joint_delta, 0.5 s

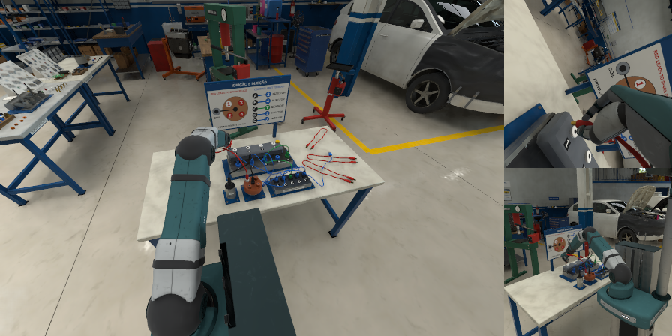R joints 104 55 70 2 -29, -129 -750 970, -35 -23 -91, 15 -97 19, 3, tips 14 34 124, 16 58 125, 6 45 63. Torso joints 673. Base. Head -103 45. Camera -78 93 1628, -16 -69 -71, -98 22 0

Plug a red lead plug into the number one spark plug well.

R510561382564317497t502517494i502485494m500500500 B500500500
